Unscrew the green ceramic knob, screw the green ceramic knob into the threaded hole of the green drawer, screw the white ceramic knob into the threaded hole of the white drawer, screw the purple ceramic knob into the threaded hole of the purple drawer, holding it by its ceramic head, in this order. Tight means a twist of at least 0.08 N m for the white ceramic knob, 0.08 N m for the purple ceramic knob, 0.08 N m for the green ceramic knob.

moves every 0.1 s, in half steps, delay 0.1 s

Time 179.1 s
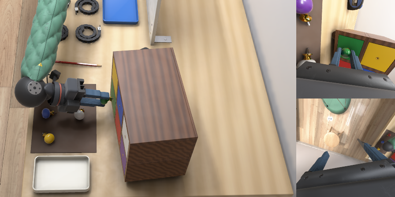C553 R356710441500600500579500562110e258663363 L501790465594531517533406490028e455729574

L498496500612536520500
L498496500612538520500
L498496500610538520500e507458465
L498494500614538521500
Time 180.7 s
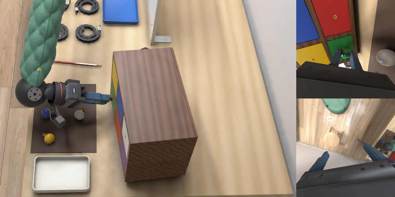C553 R356710441500600500579500562110e258664363 L502790465593531517465583543028e456685547

L498494500504502501500
hold
L498494500490498498508
L496496499453486491500
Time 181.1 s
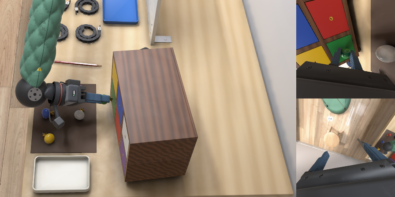C553 R356710441500600500579500562110e258663363 L502790465593532517464583543028e456685547

L496496499414472483500
L498496502394464481500
L500496502388464480500e506564532
L498496502388464478500
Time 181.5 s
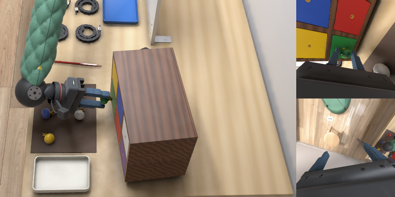C553 R356710441500600500579500562110e258663363 L502790464593532517475592469036e458696557

L496496501390464478500
L496498501388462480500e500560522
L498496500388464480500
L498496500390464480500
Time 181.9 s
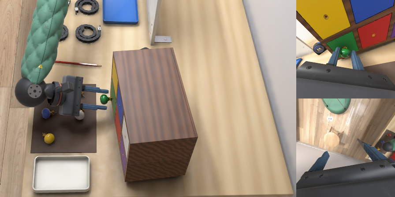C553 R356710441500600500579500562110e258663363 L501790464593531517503540408036e458708564

L498498502388464480500e496552511
L498496502390464478500
L498496500388462478500
L498498500388462480500e493554507
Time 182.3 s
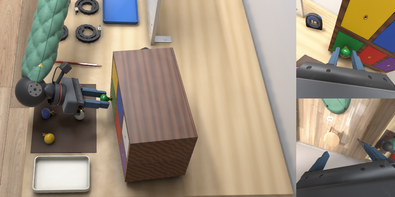C553 R356710441500600500579500562110e258663363 L502790464594531517529459414036e457718570

L496496499388464480500
L496494501390464480500e492544509
L496496501388464480500
L498496500388462480500
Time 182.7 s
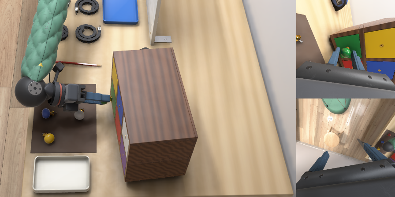C553 R356710441500600500579500562110e258663363 L501790464593531517534408482036e455727574

L498498502394464481500e489546502
L498496502416472483500
L498496502447482489489
L498496500490498498500
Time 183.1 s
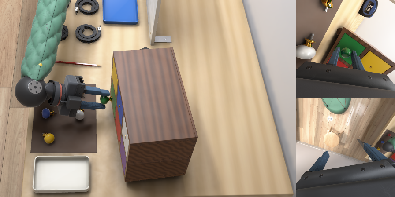C553 R356710441500600500579500562110e258663363 L501790464593531517522412542036e454733576

L498494500530510504500
L496496499571524512500e509474477
L496496499598534518500
L498496500610538520500
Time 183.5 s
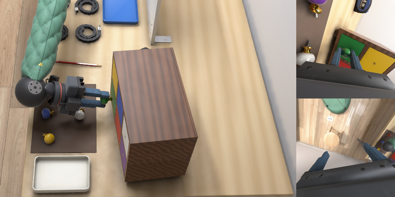C553 R356710441500600500579500562110e258664363 L501790465594531517532405500028e455729574

L498496500612536520500e509464467
L498496500615538519500
L498496500613538518500e509458467
L498496500613538518500
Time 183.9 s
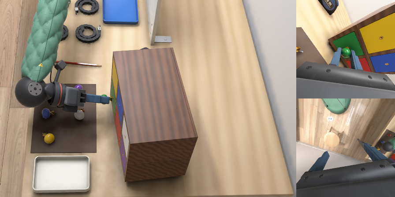C553 R356710441500600500579500562110e258663363 L502790465594531517532444424028e456720570

L498494500610538520500
L498494498612538520500e506456462
L498494498610538520500
L498494498612538520500
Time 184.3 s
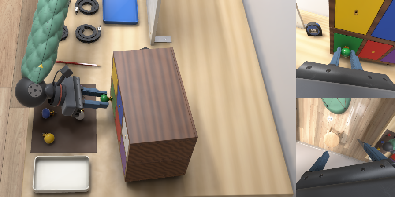C553 R356710441500600500579500562110e258663363 L501790465593531517510523403029e458710565

L500496498610538520500e502450458
L498496498610538520500
L498496498612538520500
L498496498610538520500
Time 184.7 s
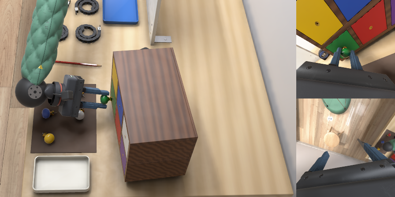C553 R356710441500600500579500562110e258664363 L502790465594530517481586453028e458699558

L498496498612538522500e494446440
L498496498612538522500
L498496498596532517510
L498496500522508502508
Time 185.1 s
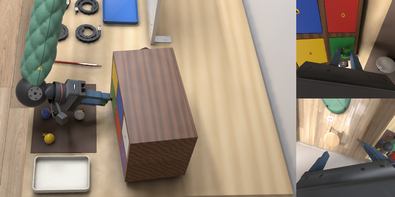C553 R356710441500600500579500562110e258664363 L502790465593531517465588533029e457687549

L496496499437480487500
L497498504396466481500e508564532
L498494502386464479500
L498494502386464479500
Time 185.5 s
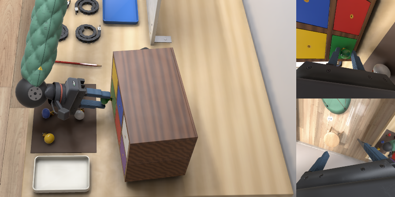C553 R357710441500600500579500562110e258663363 L502790464593531517475592469036e458696557

Re504510499 L496498501390464480500e502560523
L496496499388464480500
L496496497388464478500
L498496502388462480500e497554516
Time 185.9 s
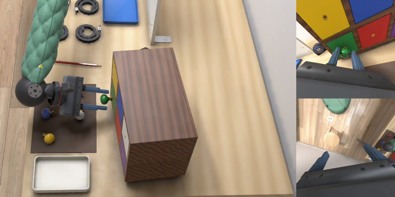C553 R356710441500600500579500562110e258663363 L502790464594531517503540408036e458708564

L498496502388462480500
L498496500390464480500
L498498502390464478500e494552511
L498496502386462477500
